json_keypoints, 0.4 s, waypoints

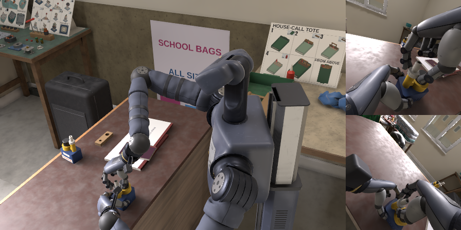R 472 -28 109, 0 -1 -100, 99 -11 0, 29, tips 15 25 124, 24 69 125, 6 68 125, -10 42 57, -21 41 51. L 473 -30 34, -38 -73 -57, -89 46 0, 51, tips 16 -12 124, 24 -78 125, 6 -78 125, -10 -43 56, -22 -42 51. Base. Camera 168 968 1078, 6 -83 -55, -100 -4 -5
{"right": {"points": [472.2, -26.6, 229.1, 447.9, -24.9, 109.1, 496.3, -30.1, 109.1], "thumb": [14.8, 24.8, 124.0], "index": [23.6, 68.6, 124.6], "middle": [5.7, 68.4, 124.7], "ring": [-10.0, 41.9, 56.7], "little": [-21.5, 40.9, 51.5]}, "left": {"points": [518.5, 56.9, 102.6, 441.4, -13.9, 33.9, 504.4, -46.7, 33.8], "thumb": [15.8, -12.3, 124.4], "index": [23.7, -78.3, 125.1], "middle": [6.4, -78.3, 125.0], "ring": [-10.0, -43.0, 55.8], "little": [-21.9, -41.8, 51.0]}, "base": [0.0, 0.0, 0.000]}

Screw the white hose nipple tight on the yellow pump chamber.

{"right": {"points": [471.7, -27.0, 229.3, 451.1, -45.8, 109.5, 491.8, -11.0, 109.0], "thumb": [15.0, 22.0, 124.0], "index": [23.6, 70.9, 125.6], "middle": [5.7, 70.5, 124.7], "ring": [-9.9, 40.3, 63.4], "little": [-21.7, 39.5, 56.0]}, "left": {"points": [518.5, 56.8, 102.6, 448.0, -17.4, 33.9, 497.8, -43.3, 33.8], "thumb": [17.2, -29.4, 122.3], "index": [23.0, -70.4, 124.1], "middle": [6.1, -69.4, 123.0], "ring": [-10.1, -43.2, 55.6], "little": [-21.4, -41.4, 51.0]}}
